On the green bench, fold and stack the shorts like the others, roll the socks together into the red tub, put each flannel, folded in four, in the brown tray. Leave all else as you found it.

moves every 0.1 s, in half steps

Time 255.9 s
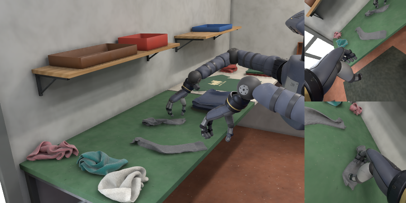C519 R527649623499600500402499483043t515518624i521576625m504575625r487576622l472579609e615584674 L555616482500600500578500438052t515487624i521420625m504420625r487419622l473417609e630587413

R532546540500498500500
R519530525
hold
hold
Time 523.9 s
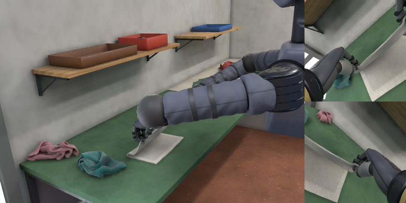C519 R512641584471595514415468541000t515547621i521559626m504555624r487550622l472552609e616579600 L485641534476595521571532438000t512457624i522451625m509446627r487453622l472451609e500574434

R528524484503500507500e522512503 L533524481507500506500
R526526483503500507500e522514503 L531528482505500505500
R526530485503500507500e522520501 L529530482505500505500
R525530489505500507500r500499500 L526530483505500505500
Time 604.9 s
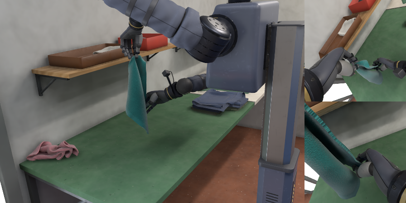C519 R482615558428557461452500588000t517549620i520562625m504556624r487556622l472557609e592592604 L481553551500600499550500413000t517454621i522440627m505441627r487450622l472448610e468488455

Rt504528482m500490495l500498500
Rt503528482i497475489m501490495r500498500
Rt503528482i490481492r500498500l500498500
Rm501488495l500498500
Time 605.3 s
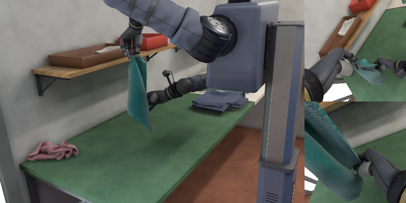C519 R482615558428557461452500588000t513551619i520558625m503557624r487553622l472555609e592592604 L481554551500600499550500413000t517454621i522440627m505441627r487450622l472448610e468488455

Ri499478490
R500502500t508527482i500477489r500499500
hold
Rl500499500
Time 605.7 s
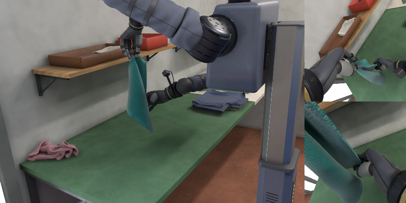C519 R482615558428557461452500588000t514551619i522557625m502556625r487552622l472554609e592592604 L481554551500600499550500413000t517454621i522440627m505441627r487450622l472448610e468488455

Rt507528482m503487494r500499500
R502502502
R506498508500498498500 L498504498
R513496513503496497500 L497508495
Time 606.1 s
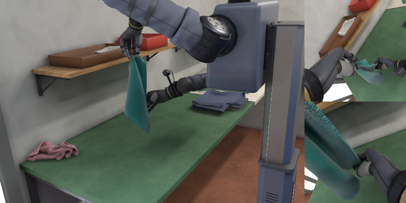C519 R483614559429558460451500587000t515551619i523557625m504557625r487551622l472553609e592591605 L481554551500600499550500413000t517454621i522440627m505441627r487450622l472448610e468488455

R518492518503494497500 L497510493
R520492519503494497500 L497510493500498500500
R521490523503494497500 L497510493
R523490524503492495500e517464535 L496512491500498500500
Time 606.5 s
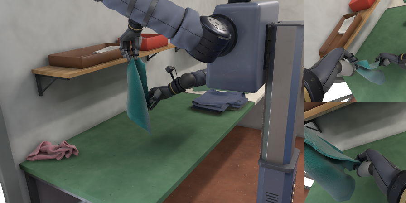C519 R488612563433561458447500585000t515551619i523557625m504557625r487551622l472553609e596586610 L480555550500600499550500414000t517454621i522440627m505441627r487450622l472448610e467489454

R525490524503492495500e519460535 L496512491
R524490522503492495500 L494512492500498500500
R522492521503492495500 L495510493
R520492521503494495500 L497510493502498500500
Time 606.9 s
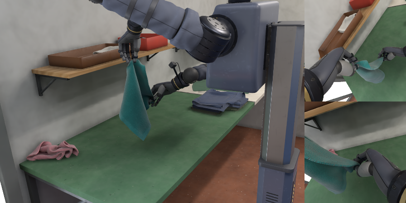C519 R493610568438565456443500582000t515552619i523557625m504557625r487551622l472553609e601579616 L479557548500600500551500414000t517454621i522440627m505441627r487450622l472448610e466490452

R518492518503494497500 L497508493
R517494514503494497500 L497508495500498500500
R510498508 L497506497
R503500503
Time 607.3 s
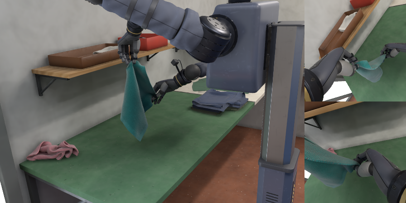C519 R496609571440567456440500580000t515552619i523557625m504557625r487551622l472553609e604575619 L478558547500600500552500415000t517454621i522440627m505441627r487450622l472448610e466491451

hold
hold
hold
hold
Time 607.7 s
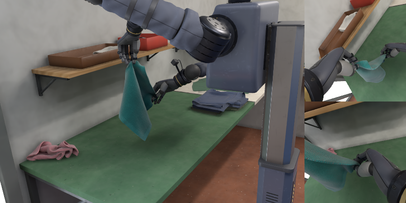C519 R496609571440567456440500580000t515552619i523557625m504557625r487551622l472553609e604575619 L478558547500600500552500415000t517454621i522440627m505441627r487450622l472448610e466491451

hold
hold
hold
hold
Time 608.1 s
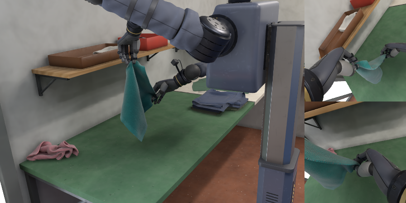C519 R496609571440567456440500580000t515552619i523557625m504557625r487551622l472553609e604575619 L478558547500600500552500415000t517454621i522440627m505441627r487450622l472448610e466491451

R500502500
hold
hold
hold
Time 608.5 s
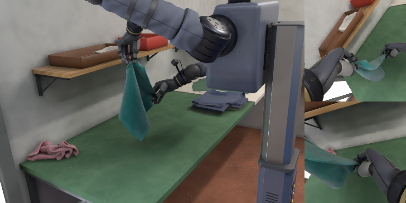C519 R496609571440567456440500580000t515552619i523557625m504557625r487551622l472553609e604575619 L478558547500600500552500415000t517454621i522440627m505441627r487450622l472448610e466491451

hold
hold
hold
hold
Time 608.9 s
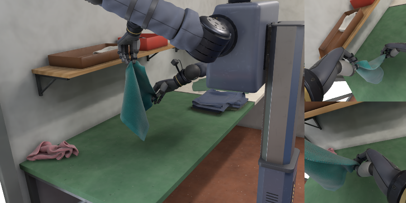C519 R496609571440567456440500580000t515552619i523557625m504557625r487551622l472553609e604575619 L478558547500600500552500415000t517454621i522440627m505441627r487450622l472448610e466491451

hold
hold
hold
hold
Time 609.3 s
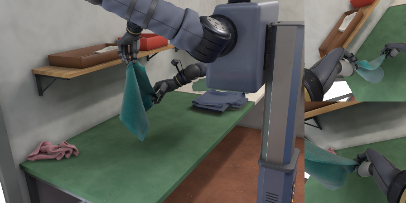C519 R496609571440567456440500580000t515552619i523557625m504557625r487551622l472553609e604575619 L478558547500600500552500415000t517454621i522440627m505441627r487450622l472448610e466491451

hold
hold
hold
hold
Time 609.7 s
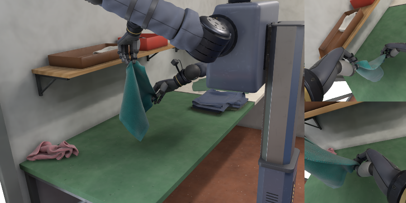C519 R496609571440567456440500580000t515552619i523557625m504557625r487551622l472553609e604575619 L478558547500600500552500415000t517454621i522440627m505441627r487450622l472448610e466491451

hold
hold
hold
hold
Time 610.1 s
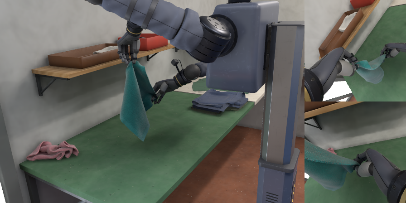C519 R496609571440567456440500580000t515552619i523557625m504557625r487551622l472553609e604575619 L478558547500600500552500415000t517454621i522440627m505441627r487450622l472448610e466491451

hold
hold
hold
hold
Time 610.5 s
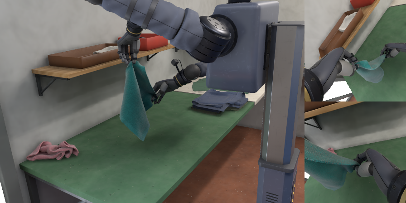C519 R496609571440567456440500580000t515552619i523557625m504557625r487551622l472553609e604575619 L478558547500600500552500415000t517454621i522440627m505441627r487450622l472448610e466491451

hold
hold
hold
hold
